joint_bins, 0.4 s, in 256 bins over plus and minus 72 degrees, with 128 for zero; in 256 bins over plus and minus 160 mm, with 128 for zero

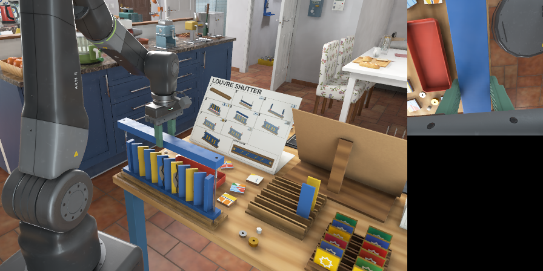R joints -5 22 103 0 55 -71, 444 -28 1006, 0 0 -100, -97 23 0, 40. Torso joints 479. Base. Camera -245 -451 1429, 82 35 -45, 41 -91 3

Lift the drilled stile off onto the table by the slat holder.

139 127 122 128 135 117 68 128 128 128 128
